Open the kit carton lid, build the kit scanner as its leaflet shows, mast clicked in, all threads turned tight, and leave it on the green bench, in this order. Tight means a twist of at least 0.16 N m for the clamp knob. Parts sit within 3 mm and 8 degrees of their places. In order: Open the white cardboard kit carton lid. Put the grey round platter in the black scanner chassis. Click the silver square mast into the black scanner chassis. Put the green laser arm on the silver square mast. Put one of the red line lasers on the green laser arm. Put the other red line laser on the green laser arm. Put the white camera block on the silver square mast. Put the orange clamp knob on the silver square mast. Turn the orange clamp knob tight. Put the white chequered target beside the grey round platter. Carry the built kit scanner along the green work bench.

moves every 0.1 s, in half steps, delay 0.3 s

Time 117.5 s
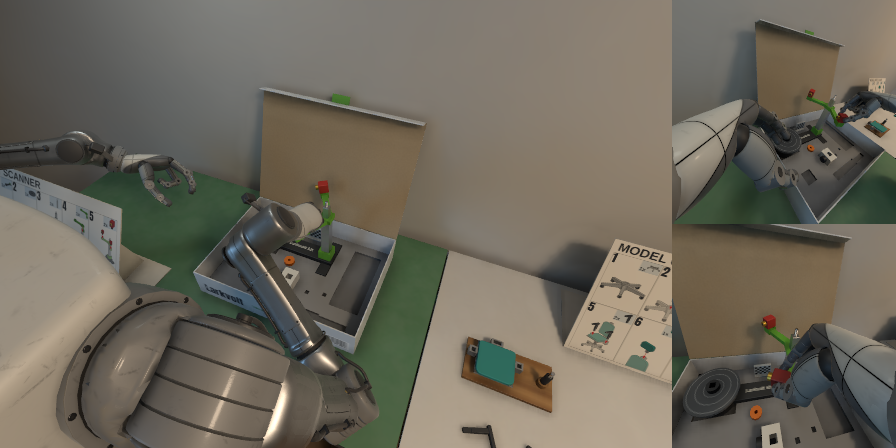C545 R481663401474587541578494562010t515532634i517568636m507549567r489546560e509669299 L405653419556568453437500423049t513482634i525416635m507416635r489457572e290603372

Rt499494500i500506499m500499505r500498505
Rt499496500r500499506
Rt500499500i500502500m500499508r500499506
R501492497m500499508r500499506
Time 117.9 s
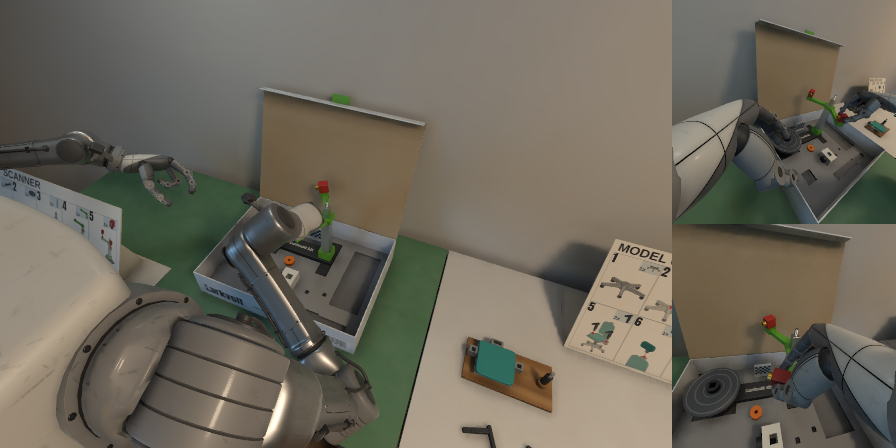C545 R481663402474587541578494562015t515529634i517571636m507549568r489546561e509669299 L405653419556568453437500423049t513482634i525416635m507416635r489457572e290603372

R501482497m500500502
R501470497m500500502r500499503
R501462497m500500502
R501458497
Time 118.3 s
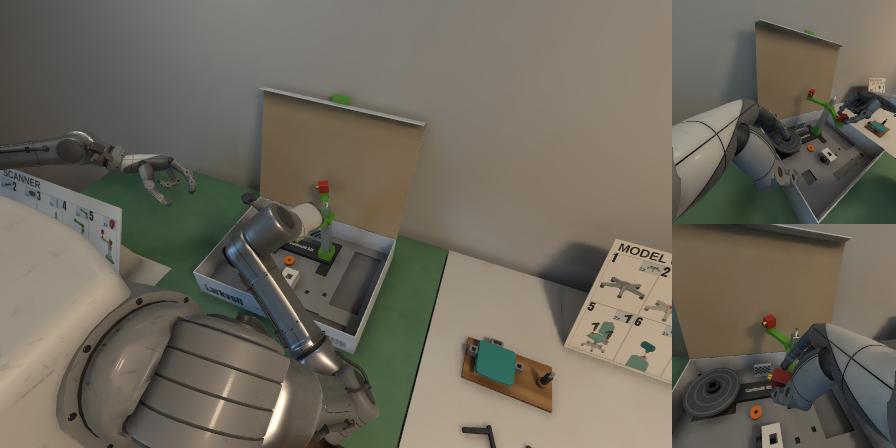C545 R481662401474587541578494562018t515526634i517575635m507547578r489544569e509669300 L405653419556568453437500423049t513482634i525416635m507416635r489457572e290603372

R501458497m500500502
R501462497e504488530
R501470497
R502480496
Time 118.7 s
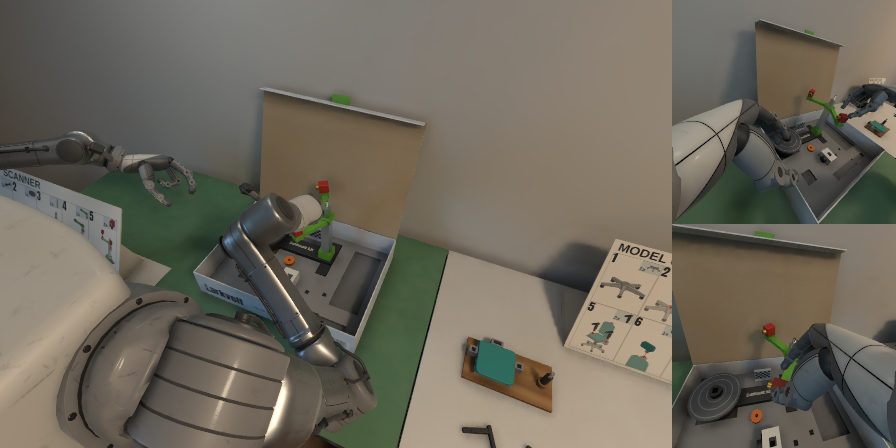C545 R481654401474587541578494562018t515527634i517575635m507546579r489543571e508667305 L405653419556568453437500423049t513482634i525416635m507416635r489457572e290603372

hold
R501498497
hold
hold
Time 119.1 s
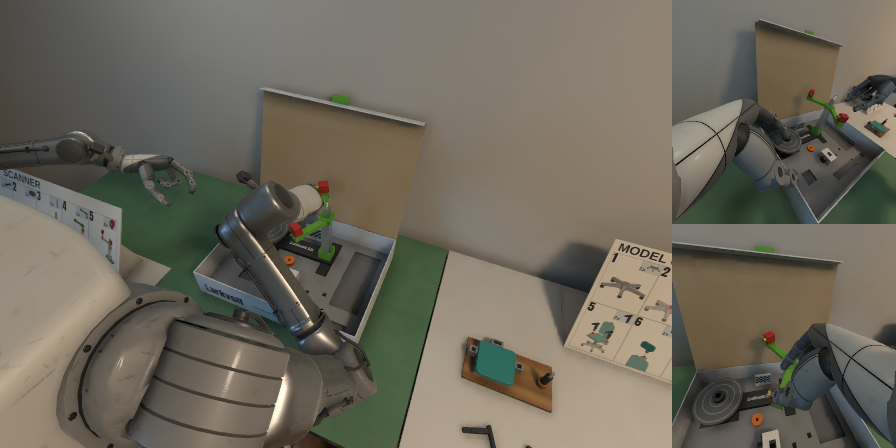C545 R481649401474587541578494562018t515527634i517575635m507546580r489543571e508666309 L405653419556568453437500423049t513482634i525416635m507416635r489457572e290603372

Rt500499501i500502501m500501502
Rt498490502i501512503m499501514
Rt496477502i502521502m498517539
Rt495469499i505528499m498547550
Rt496474497i505524497m500561538
Ri507516497m502543514
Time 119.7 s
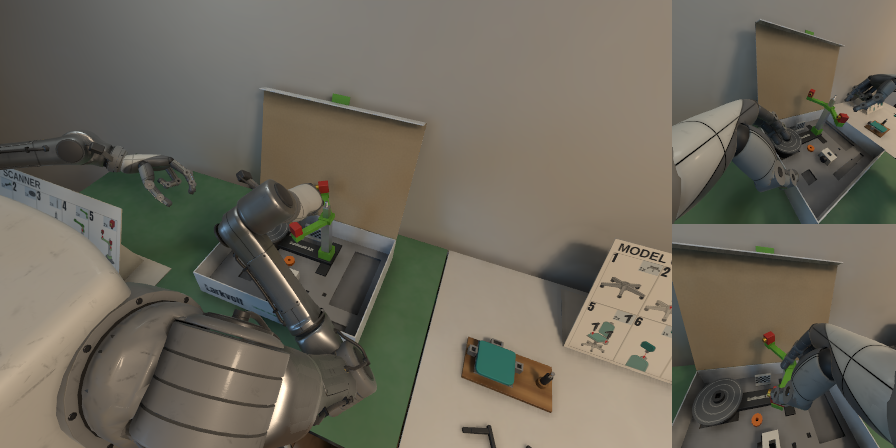C545 R481649401474587541578494562036t513516636i518587638m506548598r489543571e508666309 L405653419556568453437500423049t513482634i525416635m507416635r489457572e290603372

Rm502524501
hold
Rm500505500
Rt500501500i500499500m500499500
